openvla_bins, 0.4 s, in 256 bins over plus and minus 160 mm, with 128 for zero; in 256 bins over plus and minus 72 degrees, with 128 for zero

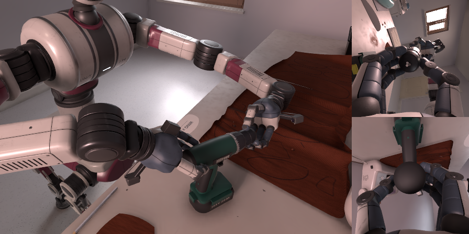R 41 92 519, 66 29 69, -50 -52 69, 50, tips 0 -34 145, 23 26 146, 0 33 146, -23 28 146. L 182 44 589, -62 47 -63, -23 -87 -43, 34, tips 0 25 144, 23 -16 145, 0 -27 146, -23 -16 144. Camera 580, 1 -80 -60

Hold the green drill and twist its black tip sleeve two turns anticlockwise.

128 128 128 128 128 128 71 128 128 128 128 128 128 128 128 128 128 128 128 128 128 128 180 89 181 39 128 129 128 128 125 129 128 125 130 128 126 129
